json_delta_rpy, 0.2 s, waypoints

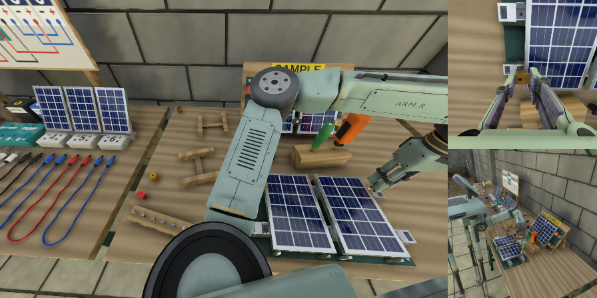R 347 -502 961, 0 0 -100, 24 97 0, 26. Base. Head -11 49. Camera 233 -15 1340, 65 -13 -75, -20 -98 0

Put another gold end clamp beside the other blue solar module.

{"arm": {"position": {"x": 0.2, "y": 1.0, "z": -9.0}, "rotation": {"roll": 0.0, "pitch": 0.0, "yaw": -1.0}, "grip": 0.13}, "base": {"forward": -0.1, "left": 0.0, "turn_left": 0.0}}
